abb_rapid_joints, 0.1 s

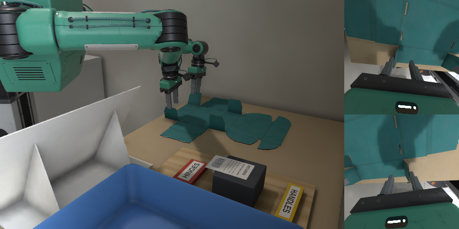R joints 90 -9 -112 84 87 -62 127, 483 200 80, 8 11 -99, -52 -84 -14, 45. L joints 59 55 -65 88 80 -88 -3, 602 381 81, -7 -11 -99, -53 -84 13, 44. Torso joints 652. Base. Camera 453 -983 511, 2 93 -38, 100 -2 0
T_ROB_R: MoveAbsJ [90.2,-9.2,-112.3,84.1,87.1,-61.5,126.9], vmax, fine, tool0;
T_ROB_R: g_MoveTo 44.8;
T_ROB_L: MoveAbsJ [58.6,54.9,-65.5,87.5,80.0,-87.9,-3.3], vmax, fine, tool0;
T_ROB_L: g_MoveTo 43.9;
Set_torso [651.8];
Set_base [0.0,0.0,0.0];

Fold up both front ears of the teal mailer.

T_ROB_R: MoveAbsJ [89.2,-8.7,-112.6,84.4,81.3,-56.1,129.6], vmax, fine, tool0;
T_ROB_R: g_MoveTo 37.3;
T_ROB_L: MoveAbsJ [57.1,54.0,-64.1,85.9,85.7,-88.3,-4.9], vmax, fine, tool0;
T_ROB_L: g_MoveTo 36.5;
Set_torso [650.2];
Set_base [0.1,0.0,0.0];
